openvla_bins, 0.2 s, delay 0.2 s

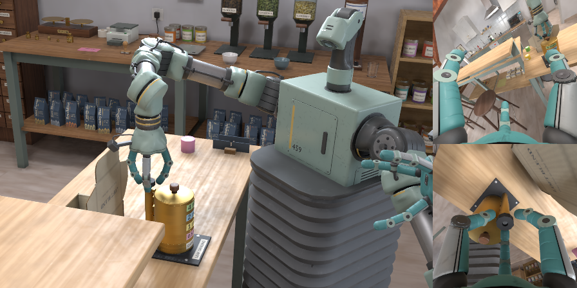R -168 93 1309, -4 91 41, -2 -41 91, 39, tips 0 -27 147, 24 14 147, -24 14 147. L 307 72 998, -100 2 4, 3 -36 93, 142, tips 0 82 147, 71 -41 147, -71 -41 147. Base. Camera 801, 4 -91 -40

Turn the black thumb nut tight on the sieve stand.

128 128 128 130 51 92 69 128 128 128 128 128 128 128 128 128 128 128 128 128 128 128 255 128 128 128 128 128 128 128 128 128 128 128 128
